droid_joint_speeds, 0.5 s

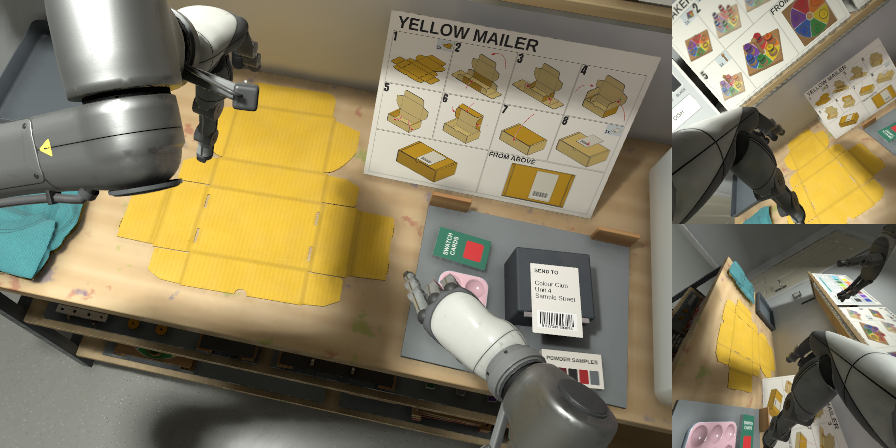R joints 35 61 -54 136 18 -47 20, 572 -136 228, 56 3 -83, 39 87 29, 73, tips 9 -10 133, 17 110 135, 7 47 80, -11 43 71. L joints 77 52 -45 115 63 -102 70, 658 147 456, 0 0 -100, -100 0 0, 104, tips 9 10 133, 25 -112 135, 7 -113 135, -11 -113 131. Torso joints 804. Base. Camera 302 -40 969, 43 8 -90, 23 -97 2

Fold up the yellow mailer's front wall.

[-0.02, -0.09, -0.13, 0.09, 0.43, -0.41, 0.56, 0.30, 0.000, 0.000, 0.000, 0.000, 0.000, 0.000, 0.000, 0.000, 0.000, 0.000, 0.000, 0.000, 0.00, 0.00, 0.00, 0.00, 0.00, 0.00, 0.00, 0.00, 0.000, 0.000, 0.000, 0.000, 0.000, 0.000, 0.000, 0.000, 0.000, 0.000, 0.000, 0.000, 0.000, 0.000, 0.000, 0.000]
